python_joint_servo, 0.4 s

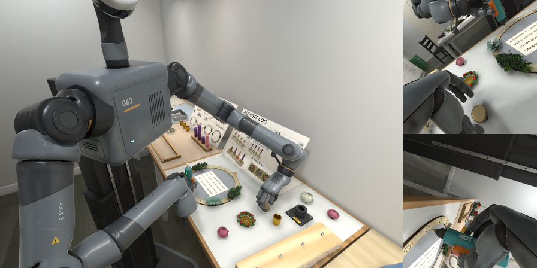R joints 18 37 -75 121 90 -45 -148, 174 143 98, 10 91 -39, -99 10 0, 34, tips 16 19 124, 26 70 125, 6 68 125, -13 41 61. L joints 29 44 -38 81 90 -86 -96, 494 230 47, 0 1 -100, 48 87 0, 56, tips 17 -11 124, 27 -83 125, 6 -83 125, -13 -41 66. Torso joints 808. Base. Camera 514 -427 680, -39 79 -47, 90 43 -1
right.servo_j([0.312, 0.640, -1.303, 2.120, 1.579, -0.778, -2.576])
right.gripper.move(0.034)
right.move_thumb(0.016, 0.019, 0.124)
right.move_index(0.026, 0.070, 0.125)
right.move_middle(0.006, 0.068, 0.125)
right.move_ring(-0.013, 0.041, 0.061)
left.servo_j([0.511, 0.771, -0.659, 1.409, 1.569, -1.498, -1.670])
left.gripper.move(0.056)
left.move_thumb(0.017, -0.011, 0.124)
left.move_index(0.027, -0.083, 0.125)
left.move_middle(0.006, -0.083, 0.125)
left.move_ring(-0.013, -0.041, 0.066)
torso.move(0.808)
base.move(0.000, 0.000, 0.000)

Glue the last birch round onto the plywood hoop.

right.servo_j([0.314, 0.630, -1.308, 2.114, 1.571, -0.775, -2.570])
right.gripper.move(0.019)
right.move_thumb(0.017, 0.028, 0.123)
right.move_index(0.026, 0.065, 0.124)
right.move_middle(0.006, 0.064, 0.123)
right.move_ring(-0.013, 0.041, 0.060)
left.servo_j([0.511, 0.722, -0.685, 1.328, 1.541, -1.460, -1.713])
